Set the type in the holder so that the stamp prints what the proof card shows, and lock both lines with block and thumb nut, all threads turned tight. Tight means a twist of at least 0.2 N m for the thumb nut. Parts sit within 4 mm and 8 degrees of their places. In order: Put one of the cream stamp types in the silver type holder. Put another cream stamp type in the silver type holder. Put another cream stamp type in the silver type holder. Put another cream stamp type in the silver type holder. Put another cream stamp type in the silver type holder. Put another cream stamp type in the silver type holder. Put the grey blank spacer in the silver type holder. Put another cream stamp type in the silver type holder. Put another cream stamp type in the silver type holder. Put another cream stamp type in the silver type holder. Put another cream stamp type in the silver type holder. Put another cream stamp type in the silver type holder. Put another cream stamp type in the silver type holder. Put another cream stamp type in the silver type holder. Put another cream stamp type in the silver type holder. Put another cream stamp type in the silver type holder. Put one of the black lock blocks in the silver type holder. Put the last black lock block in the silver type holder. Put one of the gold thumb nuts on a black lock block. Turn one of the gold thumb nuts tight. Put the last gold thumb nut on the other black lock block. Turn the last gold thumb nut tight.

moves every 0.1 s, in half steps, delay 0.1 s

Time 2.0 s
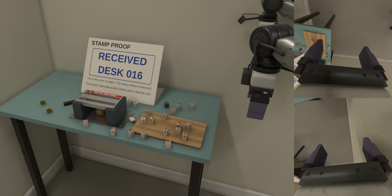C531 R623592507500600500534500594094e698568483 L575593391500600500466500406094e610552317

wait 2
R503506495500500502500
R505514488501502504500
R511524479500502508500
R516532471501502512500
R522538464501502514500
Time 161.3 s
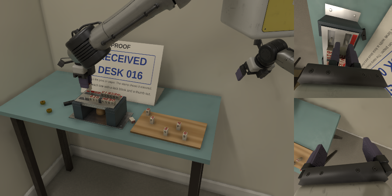C531 R611619492488582556598500520094e659590397 L435634497500600500531500595018e460562423

L529522502500502500500
L510508502
L500500500
hold
hold
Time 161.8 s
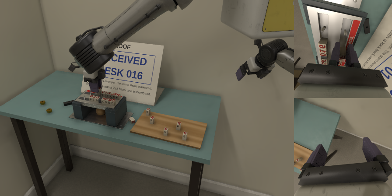C531 R611619492488582556598500520094e659590397 L443639497500600500532500595018e462565422

hold
L500504498
L502508498
L504510497
L504510499
L502508500
L502506500
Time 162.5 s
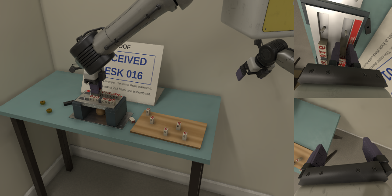C531 R611619492488582556598500520094e659590397 L443641496500600500532500595018e462566422

hold
hold
hold
L502504500
L504506497
L506508497
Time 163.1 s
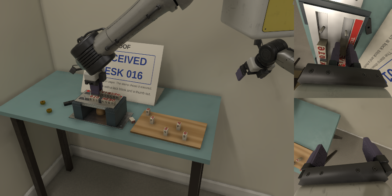C531 R611619492488582556598500520094e659590397 L444642496500600500532500595018e463566422

L504506499500500500511
hold
hold
L502502500
hold
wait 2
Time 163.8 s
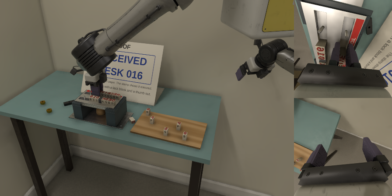C531 R611619492488582556598500520094e659590397 L444643496500600500532500595018e463567422

hold
L500498500
L500486500
L500470498
L498446500
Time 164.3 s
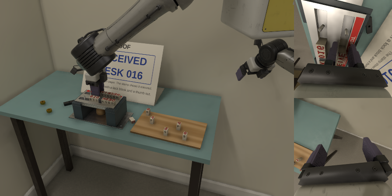C531 R611619492488582556598500520094e659590397 L445641496500600500532500595029e463567422

L500428498500500502500
L513428494503508508500
L534446483504520514500
L562472468512534525500
L585490457519546534500e490472431
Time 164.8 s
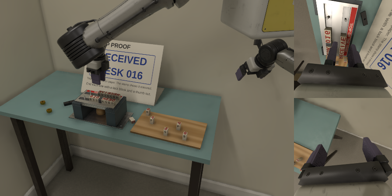C531 R611619492488582556598500520094e659590397 L449626494493600503541500591029e457558415

L603506448526556537500
L610516449530560536500
L606538454533558533500
L597562459532552528500
L578586466527540518500
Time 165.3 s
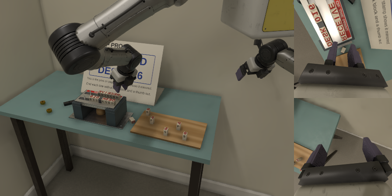C531 R611619492488582556598500520094e659590397 L474631482472589537579500562029e457555398

L549596478518524511500e561566465
L521598493509512505500e558564483
L506592499
L498568500
L498542498
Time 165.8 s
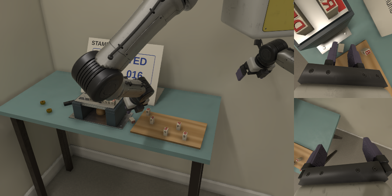C531 R611619492488582556598500520094e659590397 L484654478473582550588500548029e471570391

L498520498
hold
hold
hold
L495506509500502500500
L494512515500504500500
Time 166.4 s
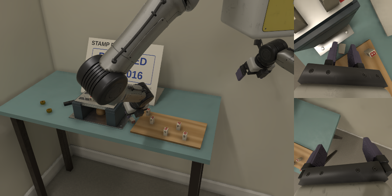C531 R611619492488582556598500520094e659590397 L483658478473582550588500548029e473573392

L496524513
L498534502
L502530498
L502514500500500500485
hold
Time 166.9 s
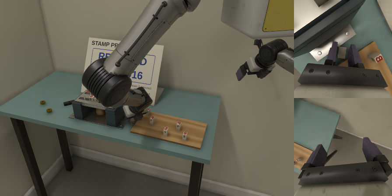C531 R611619492488582556598500520094e659590397 L483664480473582551588500547029e476576395

L498500500
hold
hold
hold
L500498500
L500488500500500500495
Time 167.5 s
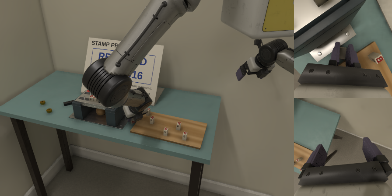C531 R611619492488582556598500520094e659590397 L482664480473582551589500546018e476576395

L500476500
L500472500
L500476498
L506486487
L514496472500502500500
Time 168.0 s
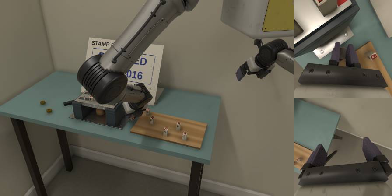C531 R611619492488582556598500520094e659590397 L483660480473582551589500547018e473573394

L525506448500506500500
L529512439500508500500
L523514450
L514512474
L505508491
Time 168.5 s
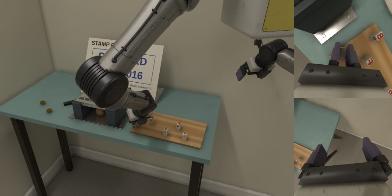C531 R611619492488582556598500520094e659590397 L488661468476582552590500543018e474571386

hold
L500502498
hold
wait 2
L500500500500502500511
hold
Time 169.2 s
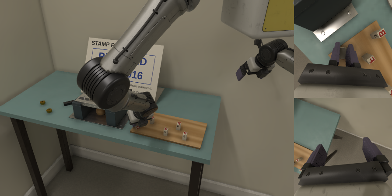C531 R611619492488582556598500520094e659590397 L489662467475582552590500543018e475572385

hold
hold
L500498500
L500488500
L500478500e497492490
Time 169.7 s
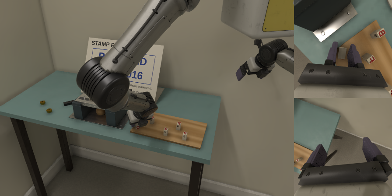C531 R611619492488582556598500520094e659590397 L489662467476582552591500542029e475571385

L500474498504500501500e500490484
L503476493509498505500
L508482487526498512500
L513490478541500518500e596530415
L516496471539500516500e624536409
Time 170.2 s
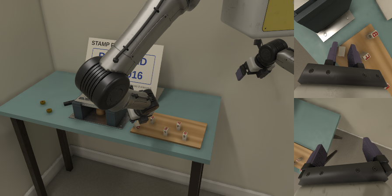C531 R611619492488582556598500520094e659590397 L489656467474579555590500543029e478570380

L510498474528500514500e613528431
L502496488518500510500
hold
hold
hold
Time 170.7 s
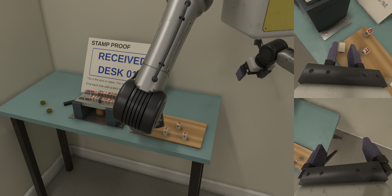C531 R611619492488582556598500520094e659590397 L491655462466559573591500542029e499576365

L496504513511498506500
L491510522522498511500
L495526519520498509500
L497534509511500504500
L496526503
